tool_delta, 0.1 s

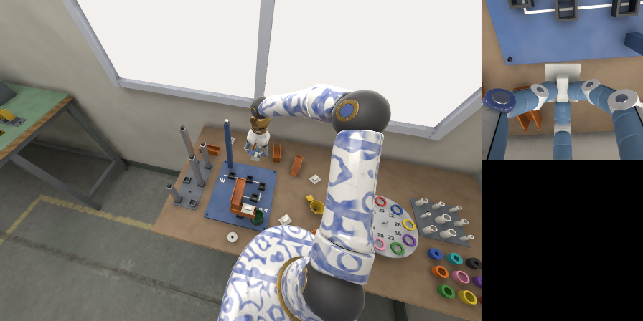R 69 679 510, 0 100 1, -66 -1 75, 11, tips 0 -14 146, 12 7 145, -11 6 145. Base. Camera 815, 0 82 57, 100 0 0

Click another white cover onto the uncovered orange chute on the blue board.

R538482472501501498489t500504498i494497497m506497497 B500500500
